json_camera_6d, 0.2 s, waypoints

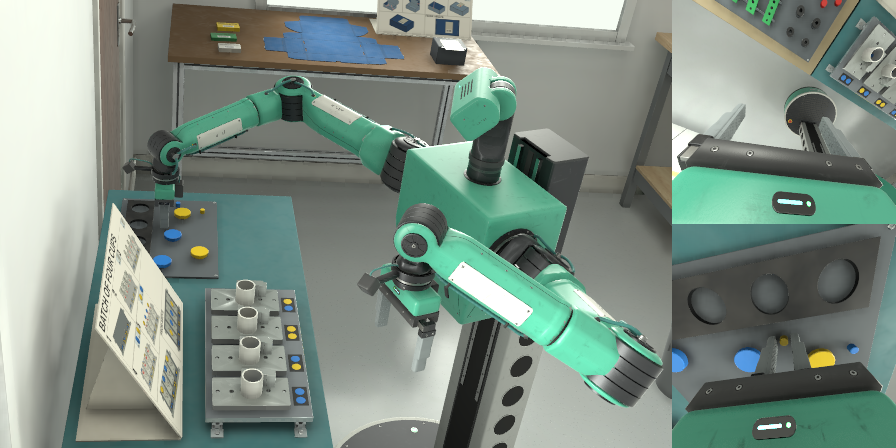R -440 -9 2279, -12 85 52, -13 -53 84, 21. L 104 190 1445, -11 85 51, -45 -50 74, 110. Camera 1228, 12 -85 -51
{"right": {"position": [-0.440, -0.009, 2.279], "rotation": [-0.985, -0.029, -0.171, -0.130, -0.530, 0.838], "gripper": 0.021}, "left": {"position": [0.104, 0.190, 1.445], "rotation": [-0.886, 0.146, -0.440, -0.449, -0.504, 0.738], "gripper": 0.110}}

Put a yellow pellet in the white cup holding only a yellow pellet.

{"right": {"position": [-0.440, -0.009, 2.279], "rotation": [-0.985, -0.030, -0.173, -0.131, -0.529, 0.838], "gripper": 0.000}, "left": {"position": [0.104, 0.190, 1.445], "rotation": [-0.886, 0.146, -0.440, -0.449, -0.504, 0.738], "gripper": 0.110}}
